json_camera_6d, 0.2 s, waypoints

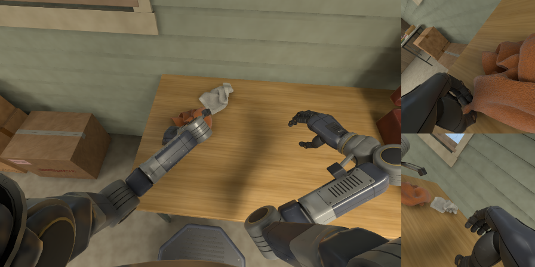R 311 0 595, -17 17 97, -38 -92 9, 54, tips 15 12 124, 21 82 126, 4 81 125, -13 82 121, -28 84 110. L -96 40 793, 0 54 84, 86 43 -28, 17, tips 15 -33 123, 21 -63 124, 4 -66 124, -12 -62 122, -28 -64 109. Base. Head 6 57. Camera 1504, 0 -54 -84
{"right": {"position": [0.311, 0.000, 0.595], "rotation": [-0.909, 0.351, -0.223, -0.378, -0.921, 0.089], "gripper": 0.054, "thumb": [0.015, 0.012, 0.124], "index": [0.021, 0.082, 0.126], "middle": [0.004, 0.081, 0.125], "ring": [-0.013, 0.082, 0.121], "little": [-0.028, 0.084, 0.110]}, "left": {"position": [-0.096, 0.040, 0.793], "rotation": [0.516, -0.723, 0.458, 0.856, 0.435, -0.278], "gripper": 0.017, "thumb": [0.015, -0.033, 0.123], "index": [0.021, -0.063, 0.124], "middle": [0.004, -0.066, 0.124], "ring": [-0.012, -0.062, 0.122], "little": [-0.028, -0.064, 0.109]}, "base": [0.000, 0.000, 0.000], "head": [0.101, 1.000]}

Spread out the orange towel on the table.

{"right": {"position": [0.311, 0.000, 0.596], "rotation": [-0.909, 0.351, -0.223, -0.378, -0.921, 0.090], "gripper": 0.054, "thumb": [0.015, 0.013, 0.124], "index": [0.021, 0.081, 0.126], "middle": [0.004, 0.081, 0.125], "ring": [-0.013, 0.082, 0.121], "little": [-0.028, 0.084, 0.110]}, "left": {"position": [-0.096, 0.042, 0.794], "rotation": [0.517, -0.722, 0.461, 0.856, 0.434, -0.280], "gripper": 0.020, "thumb": [0.015, -0.030, 0.124], "index": [0.021, -0.064, 0.125], "middle": [0.004, -0.065, 0.125], "ring": [-0.012, -0.060, 0.122], "little": [-0.028, -0.062, 0.109]}, "base": [0.000, 0.000, 0.000], "head": [0.101, 1.000]}
